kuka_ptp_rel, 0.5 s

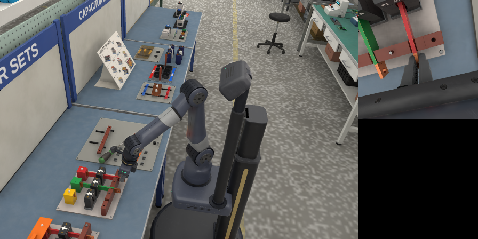R joints -34 17 105 -12 46 42, 402 196 852, 25 -1 -97, -1 -100 0, 6. Torso joints 361. Base. Camera 86 1188 1945, 6 -81 -58, -99 -13 8

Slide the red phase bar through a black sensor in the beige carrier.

PTP_REL {A1 0.05, A2 -0.20, A3 0.15, A4 0.00, A5 0.04, A6 -0.05}
GRIP(17.9)
SET_base({forward 0.3, left 0.0, turn_left -0.03})
